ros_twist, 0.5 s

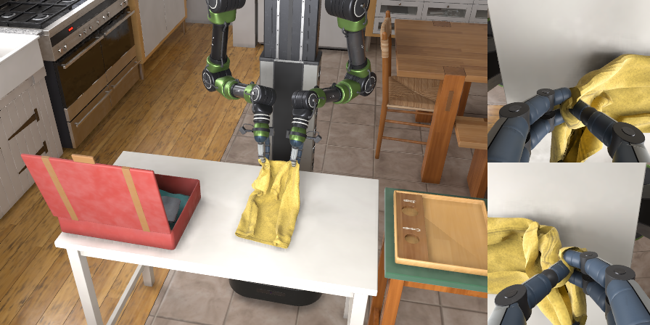R 322 -23 143, 0 7 -100, -100 -3 0, 0, tips 0 -7 146, 12 3 147, -12 4 147. L 322 95 141, 0 -7 -100, 100 -3 0, 0, tips 0 7 145, 12 -6 147, -12 -4 146. Base. Camera 1933 310 1232, -80 -20 -56, -24 97 -1

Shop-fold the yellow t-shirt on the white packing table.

right_twist: {linear: {x: 0.043, y: -0.005, z: 0.030}, angular: {x: -0.01, y: 0.00, z: -0.03}}
right_gripper: {position: 0.000}
right_thumb: {thumb_x: 0.000, thumb_y: 0.000, thumb_z: 0.000}
right_index: {index_x: 0.000, index_y: 0.000, index_z: 0.000}
right_middle: {middle_x: 0.000, middle_y: 0.000, middle_z: 0.000}
left_twist: {linear: {x: 0.045, y: -0.005, z: 0.033}, angular: {x: 0.00, y: 0.00, z: 0.03}}
left_gripper: {position: 0.001}
left_thumb: {thumb_x: 0.000, thumb_y: 0.000, thumb_z: 0.000}
left_index: {index_x: 0.000, index_y: 0.000, index_z: 0.000}
left_middle: {middle_x: 0.000, middle_y: 0.000, middle_z: 0.000}
cmd_vel: {linear: {x: 0.000, y: 0.000}, angular: {z: 0.000}}
